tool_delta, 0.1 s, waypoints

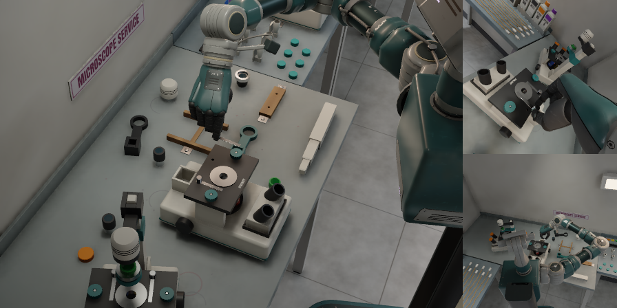R 19 984 967, 0 100 -6, -19 -5 -98, 0, tips 16 36 123, 16 58 125, 6 45 62, -11 43 56, -22 42 51. Base. Camera 1186, 4 73 68, 100 -5 0

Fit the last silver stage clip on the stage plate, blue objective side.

R495513533499500501499t502511497i502489496m500500500r500500500l501499500 B500500500
